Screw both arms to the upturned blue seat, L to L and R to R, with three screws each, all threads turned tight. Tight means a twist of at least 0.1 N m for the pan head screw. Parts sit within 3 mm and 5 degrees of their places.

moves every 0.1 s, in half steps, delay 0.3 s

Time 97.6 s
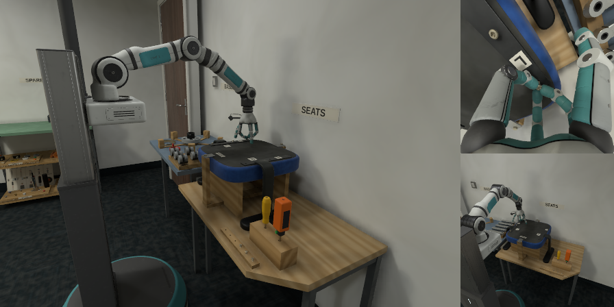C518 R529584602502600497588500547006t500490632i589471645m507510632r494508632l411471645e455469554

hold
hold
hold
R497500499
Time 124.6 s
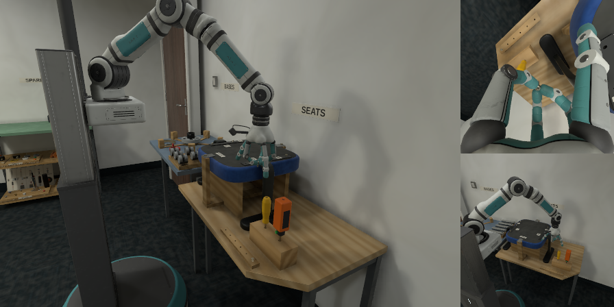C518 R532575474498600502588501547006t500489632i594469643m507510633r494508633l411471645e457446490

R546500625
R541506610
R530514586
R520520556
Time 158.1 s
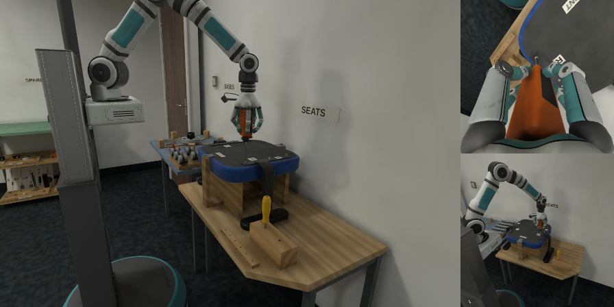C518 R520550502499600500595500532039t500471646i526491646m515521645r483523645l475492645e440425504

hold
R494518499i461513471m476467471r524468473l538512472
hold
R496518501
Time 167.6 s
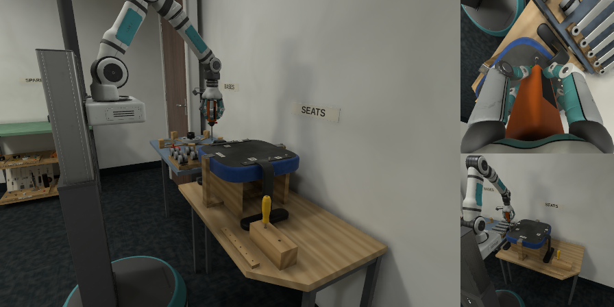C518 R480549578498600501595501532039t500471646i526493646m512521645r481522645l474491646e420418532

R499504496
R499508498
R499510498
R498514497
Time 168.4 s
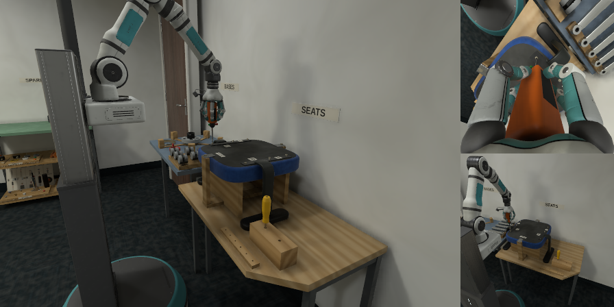C518 R480551577499600501595501532039t500471646i526493645m512521645r480522645l474491645e421419532

hold
R497514495
Rr525468472l538511471
hold
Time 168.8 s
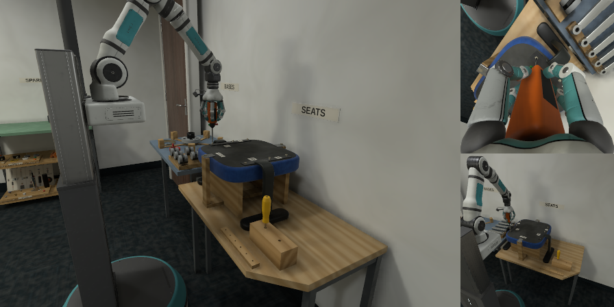C518 R480551578498600501595501532039t500471646i526493645m512521645r481522645l474492645e421419532

hold
hold
hold
hold
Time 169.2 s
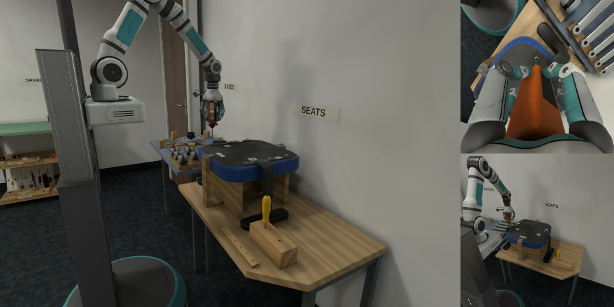C518 R480551577499600501595501532039t500471646i526493645m512521645r481522645l474492645e421419532

R498512497
hold
R498512497
Ri462513471m477467470r524467472l538510472
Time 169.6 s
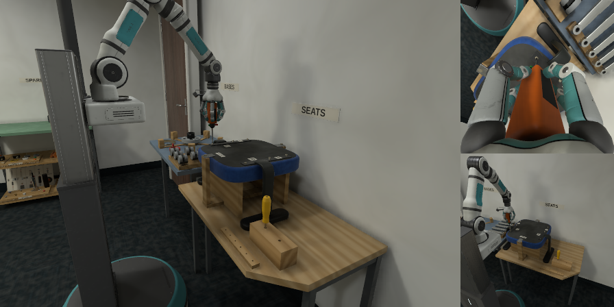C518 R480551577499600501595501532039t500471646i526493645m512521645r481522645l474492645e422419532

R498512497
hold
R498512497
hold
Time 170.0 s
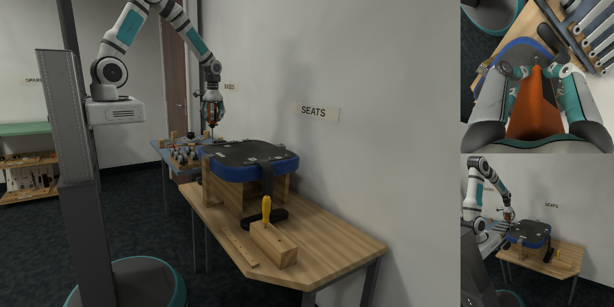C518 R480551577498600501595501532039t500471646i526493645m512521645r481522645l474491645e422419533

R497512495
hold
R498512497
R498512497
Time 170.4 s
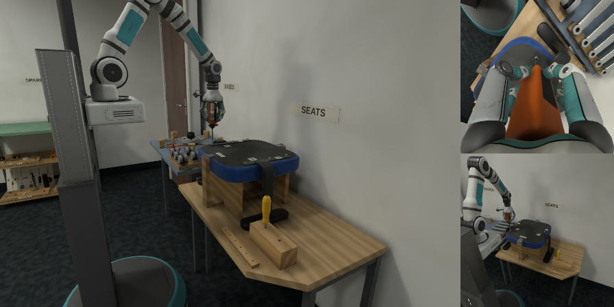C518 R481552577498600501595501532039t500471646i526493645m512521645r481522645l474491645e422419533

hold
hold
R496512498i462515471r522466472l539508472
hold
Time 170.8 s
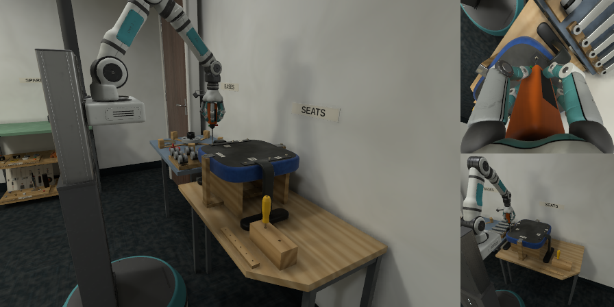C518 R481552577498600501595501532039t500471646i526492645m513521645r482523645l474492645e422419533

Ri462518471m473470470r518464473l539504474
hold
hold
Ri462518470m472470469r517464472l539503473
hold
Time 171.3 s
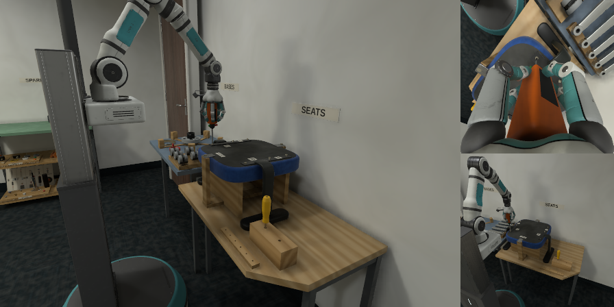C518 R480552577498600501594501534039t500471646i526490646m515520645r484524645l475494645e422419533

Ri463519470r517463472l539503473
hold
Ri463520470l539502473
Rm472471469r516463472
hold
Rt501530481m471471469l540501473
R498506497
R498500497t501531481i463521469r515462472l540500473
R498496497500502500500
R498492497500496500500
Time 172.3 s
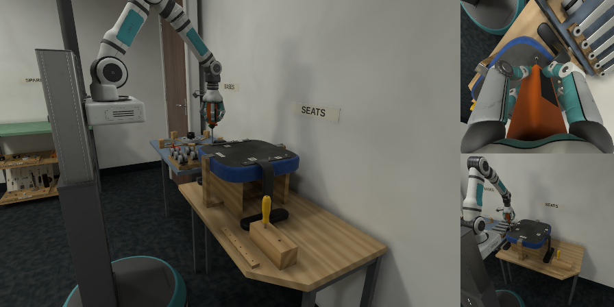C518 R480552577498600501594501534039t500471646i526491646m514520645r484523645l475493645e422419533

R498490497500492500500
R498490497500488500500
R498488497503486501500
R499484496503486501500t501531481i464518470m475470470r520465472l541505471
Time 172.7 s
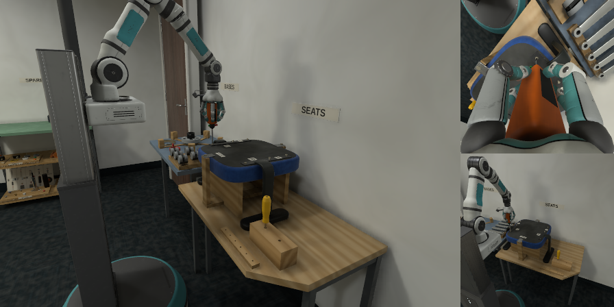C518 R480552578498600500592502539039t500471646i526493645m512521645r481522645l475491645e421419533

R499478496500492500500t501531481i465517471m477469471
R499472496500496500500i462509471m483465471r530471472l539517470
hold
R501474497
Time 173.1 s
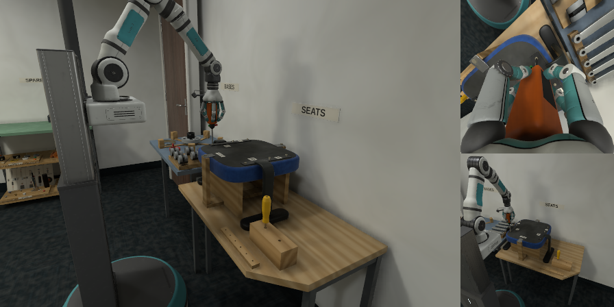C518 R480552578498600500586502550039t500471646i525496645m508522645r477519645l474488646e421419532

Rt500530482i463510472m482466471r529469472l539514470
hold
hold
hold
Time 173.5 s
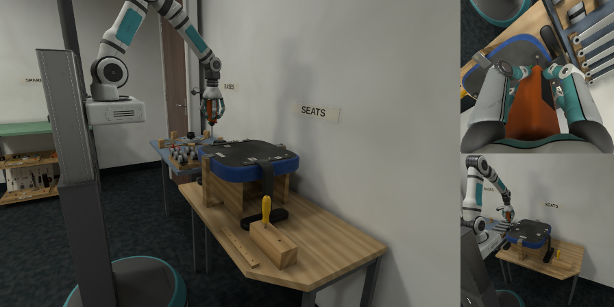C518 R480548577498600500586501551039t500471646i525494645m509522645r478521646l473490646e420418531

R499492498500504500500i463511472m481467471r527469472l540513471
R502488499499510498500
R504482502499516498500
R506478506499522498500
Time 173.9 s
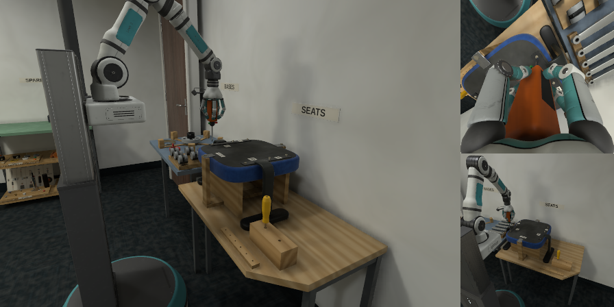C518 R480548578498600500586502551039t500471646i525494645m509522645r478521646l473490646e420418532

R510478508497522499500
R517480508497518499500i464512472r527469471l540512470
R534486516499512498500
R552492525
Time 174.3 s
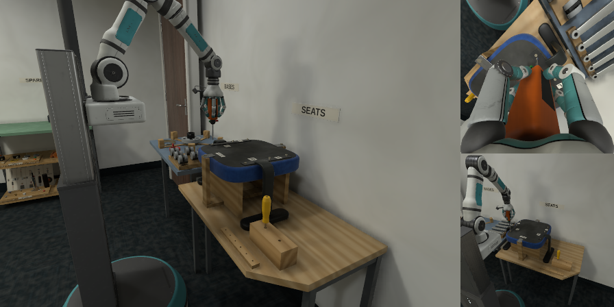C518 R481546579499600499591501541039t500471646i525495645m509522645r478520646l474489646e419418531

R573496536
R585498542500500500500
R577504538
R556510528
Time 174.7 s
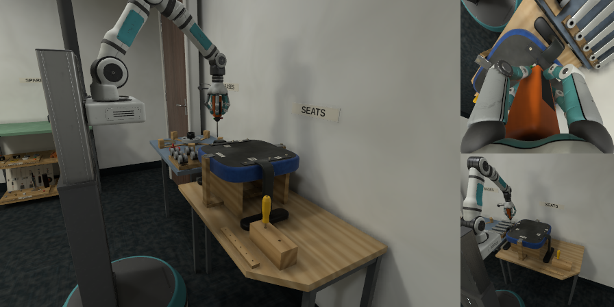C518 R490543584499600498595501532039t500471646i525495645m508522645r477520645l474489646e426423536

R534514516
R518516510
hold
hold
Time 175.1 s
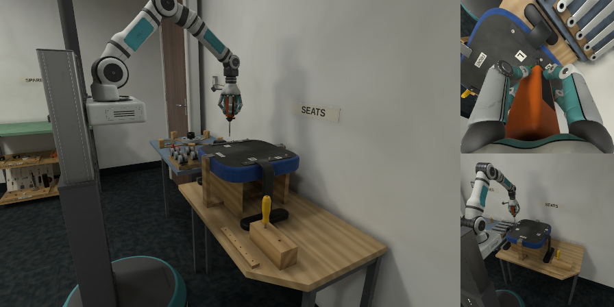C518 R505545592499600498595502532039t500471646i525495645m508522645r477520645l474489646e435431541

hold
hold
R501504497i464513472m480467471r527468471l540512470
R503508498
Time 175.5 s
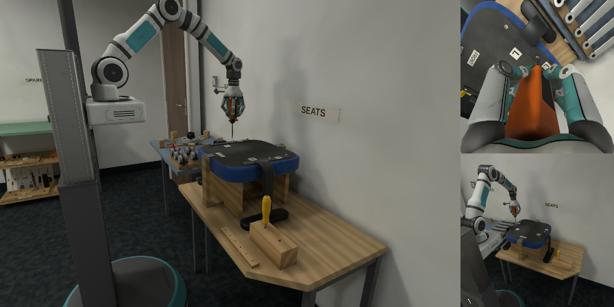C518 R507547593499600498595501532039t500471646i525495645m508522645r477520645l474489646e436432542

R502508496
R502504496
R499504496
R499504496
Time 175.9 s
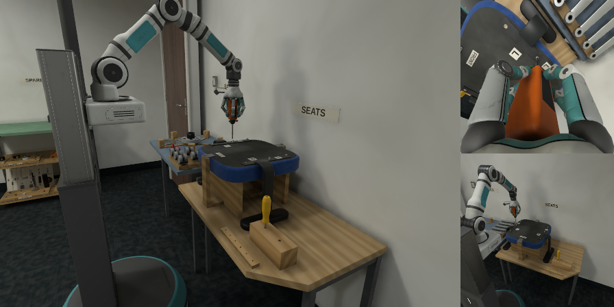C518 R507549593499600498595501532039t500471646i525496645m507522644r477520645l474489646e437433542

R499504496
R499508498
R499510498
R498514497i465511474m483466472
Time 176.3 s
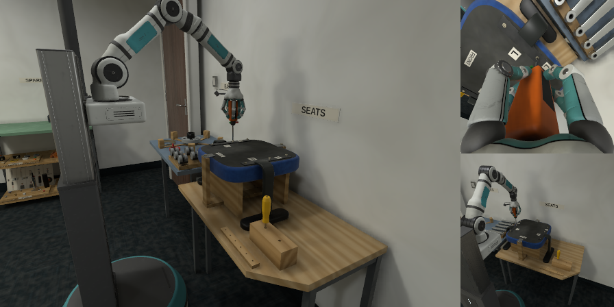C518 R508550592499600498595501532040t500471646i524496645m507523644r476519645l474488646e437434543

R498514497
R498516497
hold
hold
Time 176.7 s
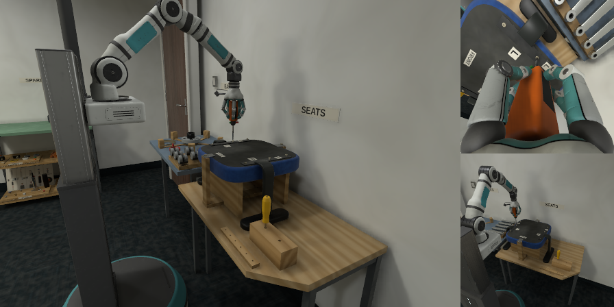C518 R508550593500600498595501532040t500471645i524497644m507523644r476519645l474488646e438434543

hold
hold
hold
hold
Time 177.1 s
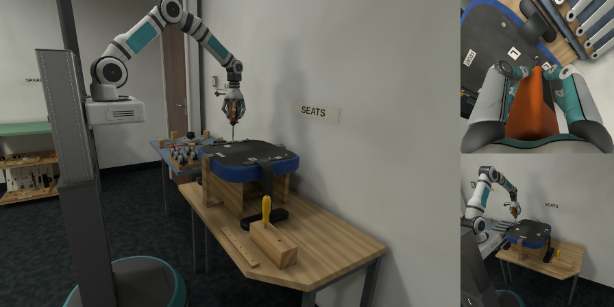C518 R508551593500600498595501532040t500471645i524497644m507523644r476519645l474488646e438435543

Ri465510474r529470471l540513471
hold
hold
hold
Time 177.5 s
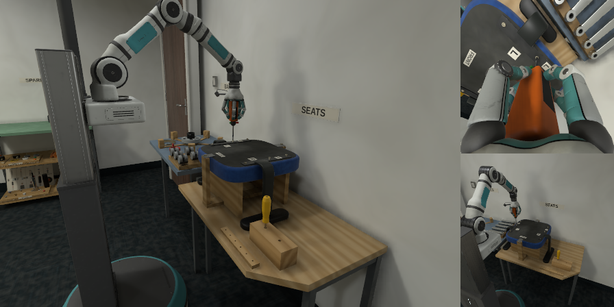C518 R508551593499600498595501532040t500471645i524497644m507523644r476519645l474488646e438435543

hold
hold
R497512495
hold
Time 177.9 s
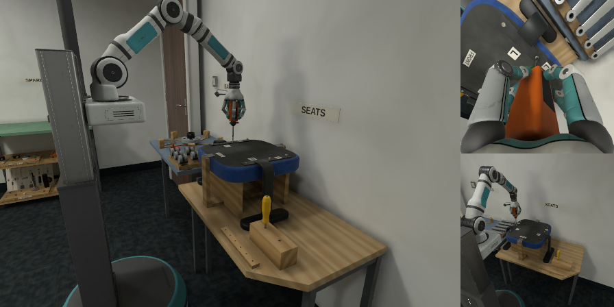C518 R508551593499600498595501532040t500471645i524496644m507523644r476519645l474488646e438435543

R495512496
hold
R496514498
hold
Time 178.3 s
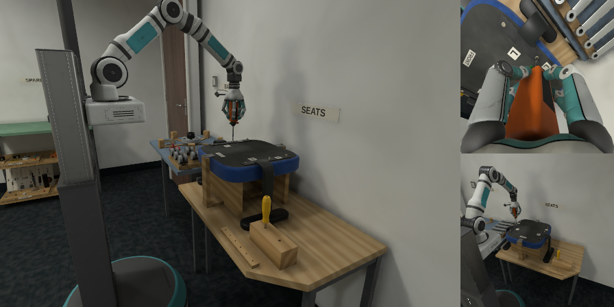C518 R508551593499600498595501532040t500471645i524496644m507523644r476519645l474488646e438435543

hold
hold
R497514495
hold
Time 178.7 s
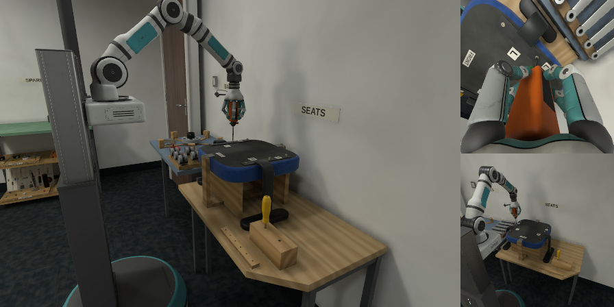C518 R508551593500600498595501532040t500471645i524496644m507523644r476519645l474488646e438435543

hold
hold
Ri463508473m483465472r530471472l539516471
hold
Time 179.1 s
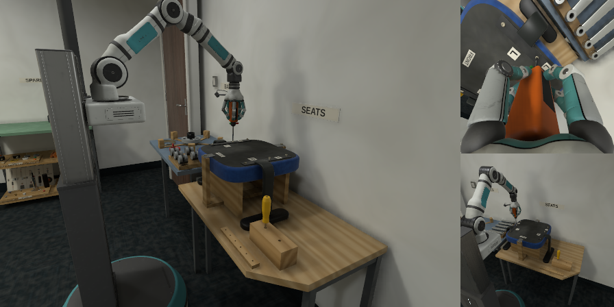C518 R508552593500600498595501532040t500471645i524496644m507523644r476519645l474488646e438435543

hold
Ri463512472m480467471r526468472l539512471
Rm477468470r523466472l539509472
Ri463515471m475468469r520465472l539506473
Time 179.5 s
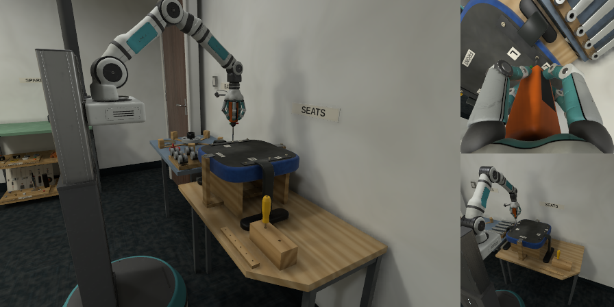C518 R508552593500600498594501533039t500471645i525493645m511521645r480522646l473492645e438435543

Ri463517471m474469469r519464472l539504473
hold
hold
R495506496i463518471m473470469r518463472l540503473
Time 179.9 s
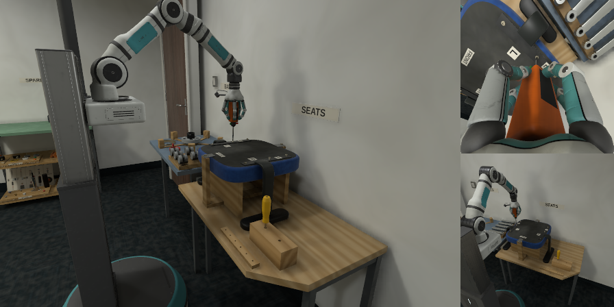C518 R508552592500600498594501534039t500471645i526492645m513520645r483523645l474493645e438435543

R495500496
R495496496500502500500t501530482i463519470m472470469r517463472l540502473
R495492496500496500500
R495490496500490500500t501530482i463520469m472470469r517463472l540501472
R496490498500488500500
